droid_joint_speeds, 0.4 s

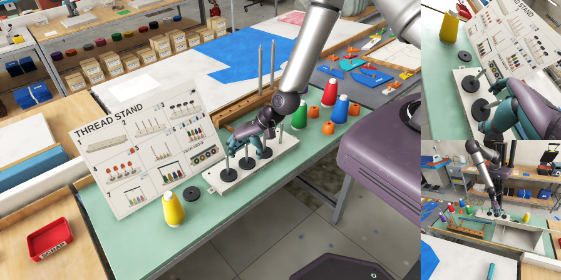R joints 10 68 27 115 -6 -27 -44, 446 184 66, 0 0 -100, 71 71 0, 71, tips 15 4 125, 24 89 125, 7 90 125, -10 41 61, -22 40 56. Torso joints 845. Base. Camera -110 528 690, 71 -29 -64, -46 -88 -11

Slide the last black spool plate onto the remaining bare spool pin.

[-0.56, -0.50, -0.04, 0.02, 0.61, 0.19, 0.14, 0.26, 0.000, 0.000, 0.000, 0.000, 0.000, 0.000, 0.000, 0.000, 0.000, 0.000, 0.000, 0.003, -0.001, 0.000, 0.002, -0.001, 0.000, 0.000, 0.000]
